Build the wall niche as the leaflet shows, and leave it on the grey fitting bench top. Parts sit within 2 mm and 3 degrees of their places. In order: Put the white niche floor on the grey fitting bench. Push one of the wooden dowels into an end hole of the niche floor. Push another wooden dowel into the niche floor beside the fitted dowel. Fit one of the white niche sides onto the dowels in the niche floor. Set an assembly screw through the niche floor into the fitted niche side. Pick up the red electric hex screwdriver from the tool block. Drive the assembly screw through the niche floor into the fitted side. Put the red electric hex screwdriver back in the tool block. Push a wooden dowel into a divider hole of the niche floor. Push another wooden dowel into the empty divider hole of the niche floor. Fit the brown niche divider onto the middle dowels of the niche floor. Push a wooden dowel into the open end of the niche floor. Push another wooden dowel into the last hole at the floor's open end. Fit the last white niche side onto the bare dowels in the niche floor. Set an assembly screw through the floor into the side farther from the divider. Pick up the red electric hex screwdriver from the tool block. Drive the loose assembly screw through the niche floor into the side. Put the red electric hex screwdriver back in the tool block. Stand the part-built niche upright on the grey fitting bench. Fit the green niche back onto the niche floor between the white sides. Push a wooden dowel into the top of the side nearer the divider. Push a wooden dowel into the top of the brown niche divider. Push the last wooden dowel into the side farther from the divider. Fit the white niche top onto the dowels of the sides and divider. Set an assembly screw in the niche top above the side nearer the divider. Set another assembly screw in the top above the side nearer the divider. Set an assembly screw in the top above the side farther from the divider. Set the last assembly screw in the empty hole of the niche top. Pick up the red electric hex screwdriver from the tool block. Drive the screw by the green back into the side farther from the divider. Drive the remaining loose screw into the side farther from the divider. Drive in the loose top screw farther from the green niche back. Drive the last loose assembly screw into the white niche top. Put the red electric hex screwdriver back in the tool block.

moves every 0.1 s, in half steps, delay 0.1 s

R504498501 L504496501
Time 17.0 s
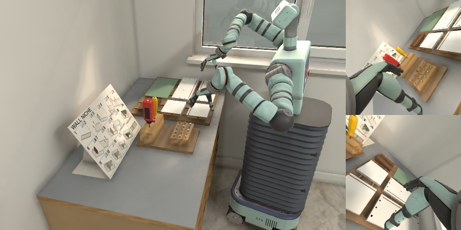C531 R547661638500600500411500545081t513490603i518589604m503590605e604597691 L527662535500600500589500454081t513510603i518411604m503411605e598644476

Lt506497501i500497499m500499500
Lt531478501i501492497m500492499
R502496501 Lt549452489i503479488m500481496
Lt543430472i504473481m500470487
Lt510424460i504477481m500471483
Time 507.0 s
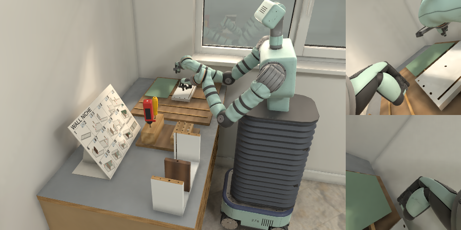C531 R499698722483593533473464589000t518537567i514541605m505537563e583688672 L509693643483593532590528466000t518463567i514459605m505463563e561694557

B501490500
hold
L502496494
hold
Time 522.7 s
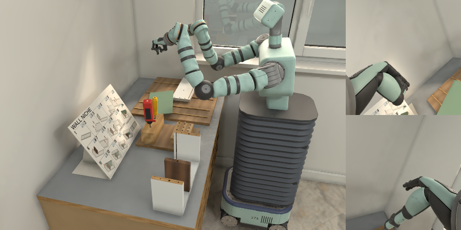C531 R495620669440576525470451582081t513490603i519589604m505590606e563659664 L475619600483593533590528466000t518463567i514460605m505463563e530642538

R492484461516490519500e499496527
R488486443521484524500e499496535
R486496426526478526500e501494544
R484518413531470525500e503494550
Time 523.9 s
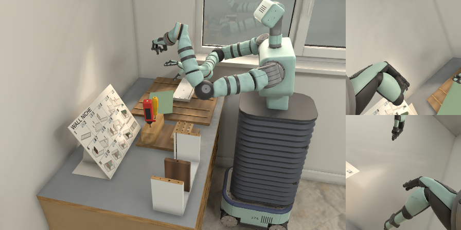C531 R490665632415552506449415517081t513489603i520589604m505590606e568656695 L475619600483593533590528466000t518463567i514460605m505463563e530642538

R538630545510486471500e516488539
R533592538508490477500e513492528
R523552525504494485500e508492517
R512520511
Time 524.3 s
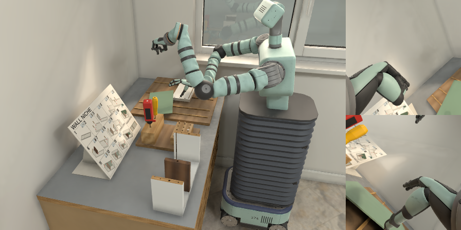C531 R498695641427568502432427503081t513489603i520589604m505590606e572655704 L475619600483593533590528466000t518463567i514460605m505463563e530642538

hold
hold
hold
hold
hold
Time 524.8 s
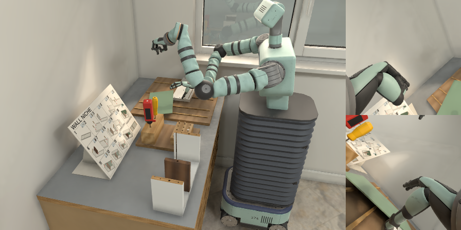C531 R499698642429571501429429502081t513489603i520589604m505590606e572654705 L475619600483593533590528466000t518463567i514460605m505463563e530642538

R501496498
hold
R502496501
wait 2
Rt500509501i500496501m500496499
Rt500515501i500490501m500490499
Rt500515501i501488501m500489500
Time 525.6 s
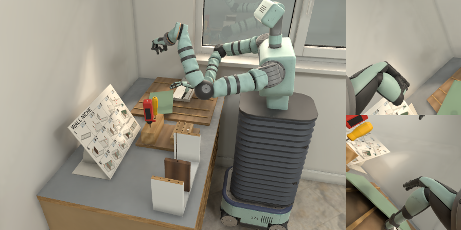C531 R499698642429571501429429502081t513491604i519588605m505589606e572654705 L475619600483593533590528466000t518463567i514460605m505463563e530642538

Rt500513500i501489500m500488500
Rt500513500i500490500m500488500
Rt500513500i500490500m500488500
Rt500507500i500489500m500488500
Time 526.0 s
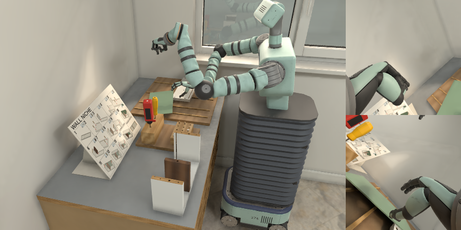C531 R499698642429571501429429502052t513509605i520573606m505574605e572654705 L475619600483593533590528466000t518463567i514460605m505463563e530642538

Rt500504500i500489500m500489500
Rt500503500i500495500m500495500
Ri500495500m500496500
Rt500500499m500499500
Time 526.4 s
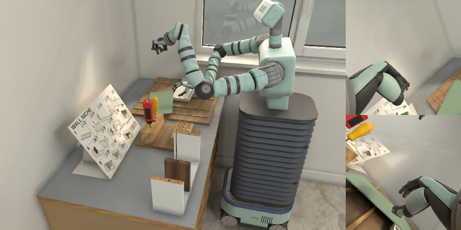C531 R499698642429571501429429502032t513517605i520561606m505561605e572654705 L475619600483593533590528466000t518463567i514460605m505463563e530642538

Rt501510498i499492499m500494499
Rt499500500i500499500m500499500
Rt500509499i499496499m500496499
Rt499497501i500503500m500502500
